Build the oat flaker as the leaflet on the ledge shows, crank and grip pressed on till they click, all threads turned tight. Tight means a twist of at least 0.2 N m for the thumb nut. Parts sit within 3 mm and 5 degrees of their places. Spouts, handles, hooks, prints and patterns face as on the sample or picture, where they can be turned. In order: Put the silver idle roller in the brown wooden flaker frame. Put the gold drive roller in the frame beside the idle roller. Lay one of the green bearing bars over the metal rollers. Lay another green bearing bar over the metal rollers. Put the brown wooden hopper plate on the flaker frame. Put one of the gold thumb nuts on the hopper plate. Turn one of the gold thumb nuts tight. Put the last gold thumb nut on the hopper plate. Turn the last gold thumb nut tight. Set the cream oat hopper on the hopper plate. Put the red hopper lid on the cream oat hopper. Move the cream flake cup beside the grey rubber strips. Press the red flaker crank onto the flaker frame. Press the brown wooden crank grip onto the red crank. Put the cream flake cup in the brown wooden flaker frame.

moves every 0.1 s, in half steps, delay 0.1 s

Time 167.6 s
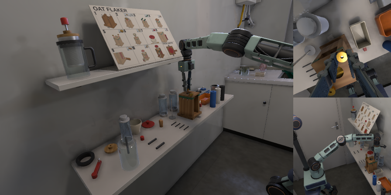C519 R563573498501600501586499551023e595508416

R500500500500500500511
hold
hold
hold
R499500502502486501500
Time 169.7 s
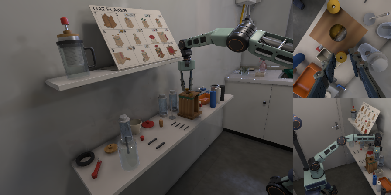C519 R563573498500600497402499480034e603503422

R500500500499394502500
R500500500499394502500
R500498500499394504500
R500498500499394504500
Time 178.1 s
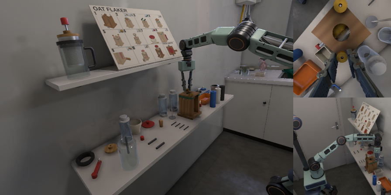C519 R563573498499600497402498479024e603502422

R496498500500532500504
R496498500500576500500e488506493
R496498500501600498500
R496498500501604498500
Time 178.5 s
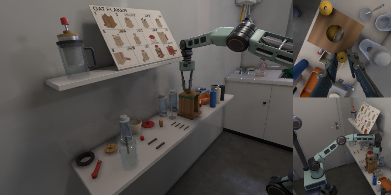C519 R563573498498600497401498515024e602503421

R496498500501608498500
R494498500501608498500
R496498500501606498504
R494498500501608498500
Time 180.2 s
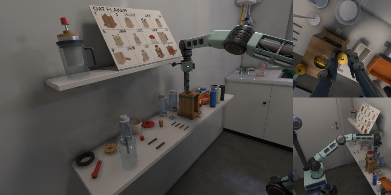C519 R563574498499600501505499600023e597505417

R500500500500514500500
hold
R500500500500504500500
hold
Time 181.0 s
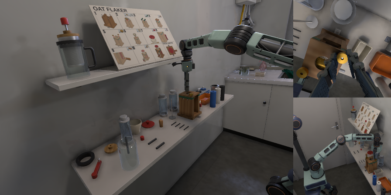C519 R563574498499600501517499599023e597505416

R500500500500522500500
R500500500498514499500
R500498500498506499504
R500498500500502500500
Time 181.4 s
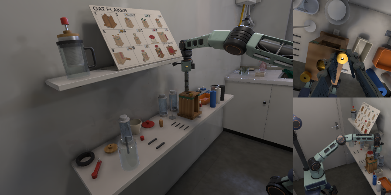C519 R563574498499600500528500596024e597506417

hold
hold
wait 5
R501496498500512500500
R501496498500524500500
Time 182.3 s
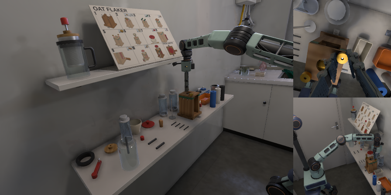C519 R563574498499600501529500596024e597506417

R499498497500528500500
R498498499500528500500
R498498499498518499500
hold
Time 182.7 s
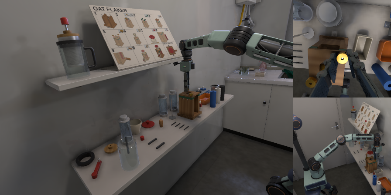C519 R563574498499600501547500588024e596506416

R501498498500500500500
hold
hold
R501498498500510500500
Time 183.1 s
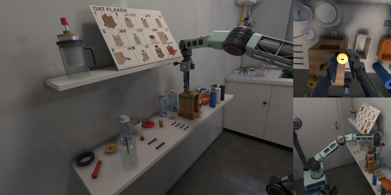C519 R563574498499600501548500588024e597506417

R501498498500520500500
R499498497500524500500
R499498497498522499500
R499498497498522499500
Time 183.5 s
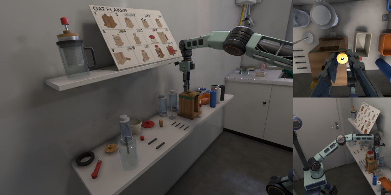C519 R563574498499600501560500580024e596506416

R499498497500522500500e493508502
R499498497500514500500
hold
hold
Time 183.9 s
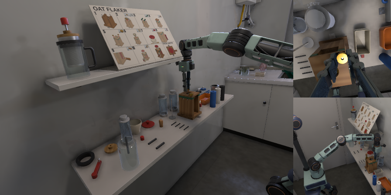C519 R563574498500600501569500572023e596508416

R499498497500498500511
hold
hold
hold
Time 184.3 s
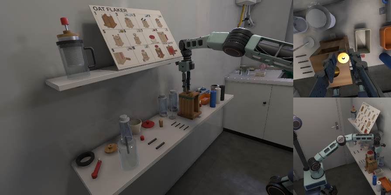C519 R562573498500600501569500572034e595508416

R502500501500494500500
R500500500500464500500
R500500500499434502500
R502500501499420502500
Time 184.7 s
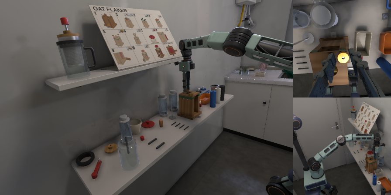C519 R562573498500600501554500584034e596507416

R500500500499416502500
R498500499501416503500
R500500500502416501500
R502500501502418501500e502496501
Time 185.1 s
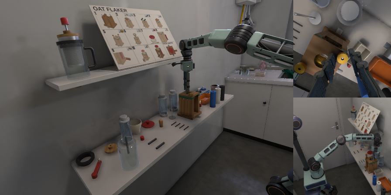C519 R563573498499600500494499600034e598505417

R500500500499424502500
R500500500499452502500
hold
R500500500500498500500
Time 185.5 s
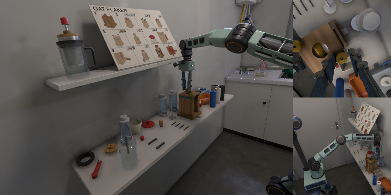C519 R563573498498600500451499587034e599504418

R500500500500500500483
R500500500
hold
hold
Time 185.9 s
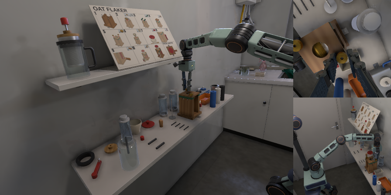C519 R563573498498600500451499587025e599504418

hold
hold
R497500501500508500500
R497500501501542498500
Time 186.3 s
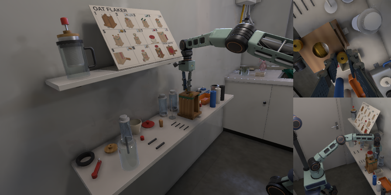C519 R563573498498600500451500587024e599504418

R499500502501574498504
R499498502500568500500
R500498500500548500500
R500498500501536498500
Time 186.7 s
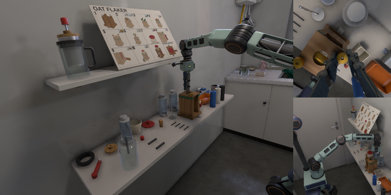C519 R563573498499600500492500600024e598505417

R500498500501532498500
R500498500500532500504
R500498500500538500500
R500500500500498500500
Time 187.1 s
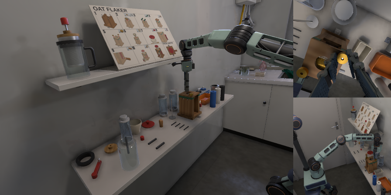C519 R563573498499600501517500598024e597505417

hold
hold
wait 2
R501498498500506500500
R501498498500512500500
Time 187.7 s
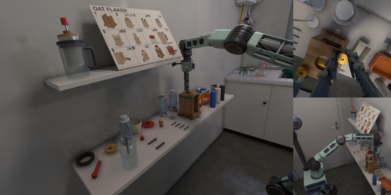C519 R562574498499600501513499599023e597505417

hold
hold
R500498500498512499500
R500498500498520499500
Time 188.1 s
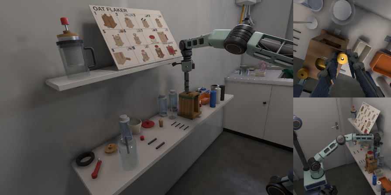C519 R563574498499600501517499599023e597505416

R501498498500522500500
R501498498500522500500
R499498497500514500504
hold
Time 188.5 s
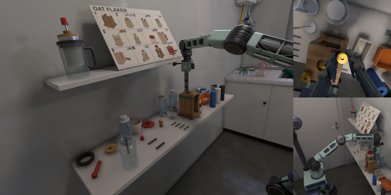C519 R563574498499600501531500595024e597505417

R498498499
hold
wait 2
R498498499500512500500
R498498499500524500500
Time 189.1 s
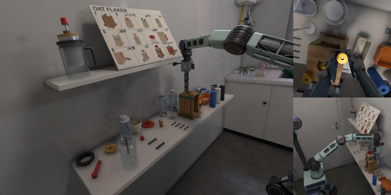C519 R563574498500600501533499594024e597505417

R501498498500528500500
R501498498500526500500
R501498498498518499500
hold
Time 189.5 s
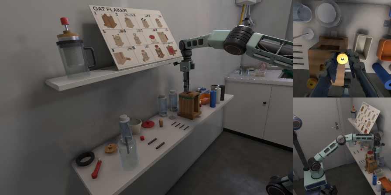C519 R563574498499600501550499587024e597506416

hold
R499498497500510500500
R499498497500520500500
R499498497500522500500
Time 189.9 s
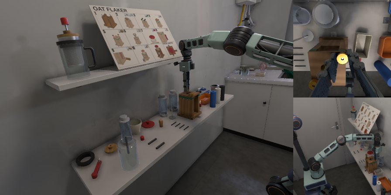C519 R563574498500600501555500584024e597506417

R501498496500522500500
R499498497498522499500
R499498497498522499500
R499498497500514500500
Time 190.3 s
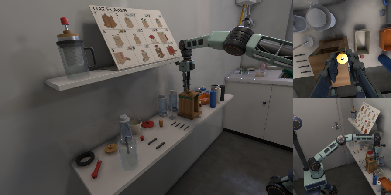C519 R563574498500600501568499573023e596507417

R499498497500504500504
hold
hold
hold
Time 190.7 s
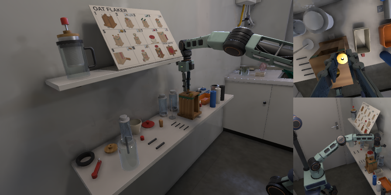C519 R563574499500600501573499569023e596507417

hold
R499498497500500500511
hold
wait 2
R500502500499478502500
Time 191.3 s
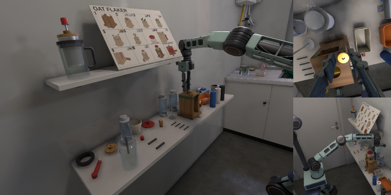C519 R562573498500600501573499568034e596507417

R500502500499444502500e500500500
R500500500499420502500
R500500500499412502500
R502500501501412503500
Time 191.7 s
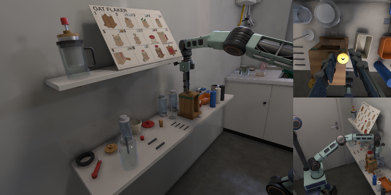C519 R562573498499600500544500590034e597506417

R502500501501412503500
R501500498500412500500
R500500500500412500500
R498498499499434502500
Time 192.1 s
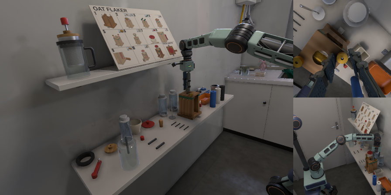C519 R563574498499600500478500597034e599504418

R500498500499468502500
hold
hold
R500500500500500500483
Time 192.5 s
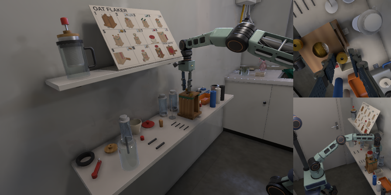C519 R563573498499600499449500586034e600503419

Re495506496
hold
hold
hold
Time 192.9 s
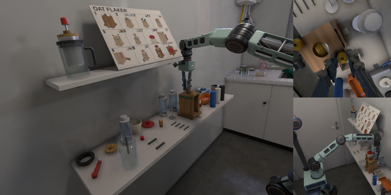C519 R563573498499600499449500586024e599504418

hold
R497500501500522500500
R497500501501562498504
R497500501501590498500
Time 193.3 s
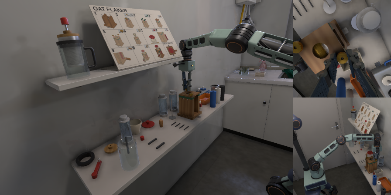C519 R563573498499600499460500592024e599504418

R497500501501600498500
R502500501501586498500
R500500500500556500500
R501500498500540500500
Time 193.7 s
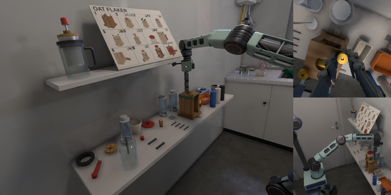C519 R562573498499600501523500597024e598505417

R501500498500486500500
hold
R500500500
hold
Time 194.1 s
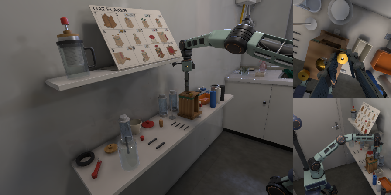C519 R563574498499600501521499598024e598505417

hold
R500500500500508500500
R500500500500514500500
hold
hold
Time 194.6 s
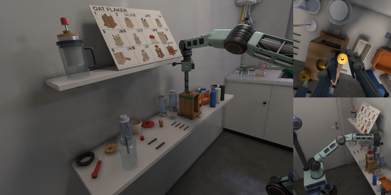C519 R562574498499600501525499597024e597505417

hold
hold
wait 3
R503502499498512499500
R503502499498520499500
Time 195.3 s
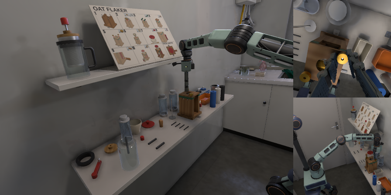C519 R563574498499600501527499596024e597505417

R501502498500522500500
R500502500501520498500
R500500500501514498500
hold
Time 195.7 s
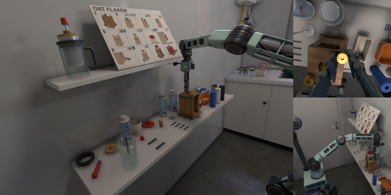C519 R563574498500600501541499591024e597505417

hold
R500500500500512500500
R500500500500524500500
R500500500498528499500
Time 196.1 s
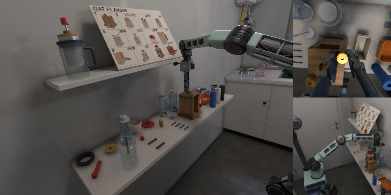C519 R563574498500600501547499588024e597505417

R498500499498526499500
R498500499500516500500
hold
hold
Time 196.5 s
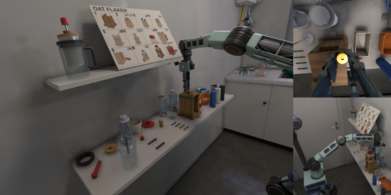C519 R563574498500600501560499580024e597506417

R498500499500510500500
R498500499500520500500
R501500498500522500500
R501500498500522500500
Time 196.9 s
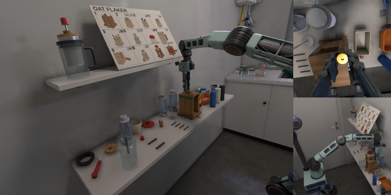C519 R563574499500600501567499574023e597506417

R499500497500522500500
R498500499500520500500
R498500499498514499500
hold
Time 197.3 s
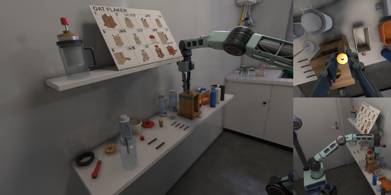C519 R563574499500600501577499563023e597506417

R499500497
hold
R499500497500502500511
hold
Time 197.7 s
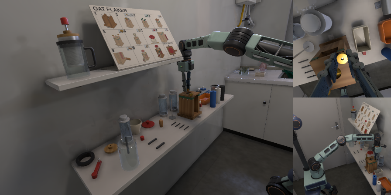C519 R563574499500600500578499562023e597507417

hold
hold
R502500501500494500500
R500500500499460502500e499500497
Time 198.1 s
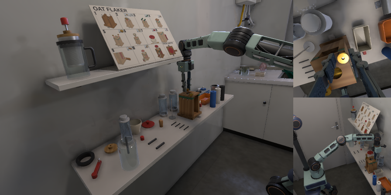C519 R563574498500600500578499562034e597507417

R500500500499426502500
R500500500501410503500
R500500500501408503500
R500500500499408502500
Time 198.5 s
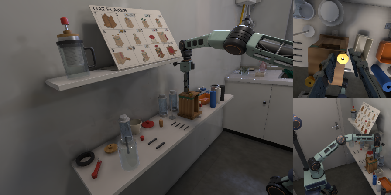C519 R563574498499600501534500594034e597506417

R500500500499408502500
R500500500499406502500
R500500500499414502500e507500505
R499500502499446502500
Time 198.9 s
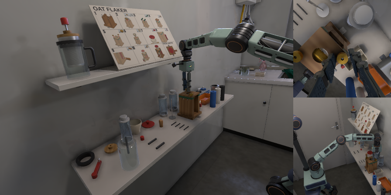C519 R563574498499600499465500594034e599504418

hold
hold
R501500498500500500483
hold
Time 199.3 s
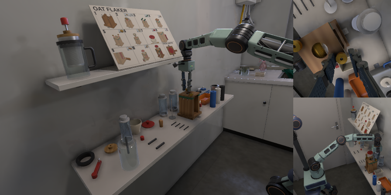C519 R563574498499600499451500587034e600504419

hold
hold
hold
hold
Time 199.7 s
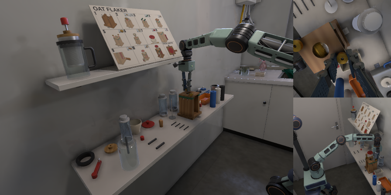C519 R563574498499600499451500587024e600504419

R499500502500508500504
R499500502500542500500
R499500502501580498500
R499500502501596498500
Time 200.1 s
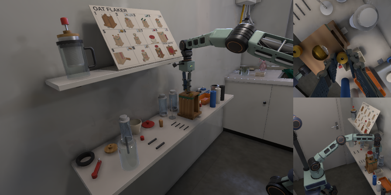C519 R563574498498600499470500595025e599504419

R499500502501600498500
R500500500501598498500
R500500500500598496500e490516494
R501500498499600497500
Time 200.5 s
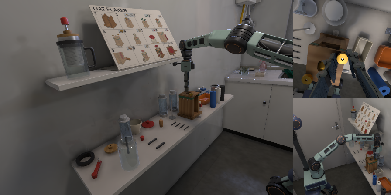C519 R563574498499600501542500591025e598505417

R501500498499592497500
R501500498501558498500
R498500499500520500500
hold
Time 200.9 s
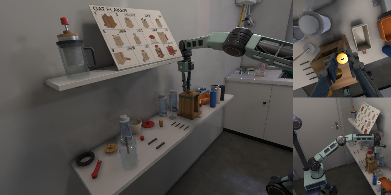C519 R563574498501600501582499557023e596507417

hold
R498500499500502500511
hold
hold
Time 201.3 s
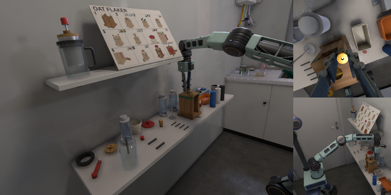C519 R563574498500600501583499556028e596507417

hold
R500500500500492500500
R500500500499458502500
R502500501499422502500
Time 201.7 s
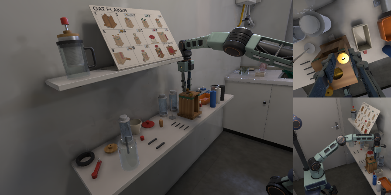C519 R562574498500600501579499562034e596507417

R502500501499406502500e504494500
R500500500501404503500
R498500499501404503500
R500500500499402502500
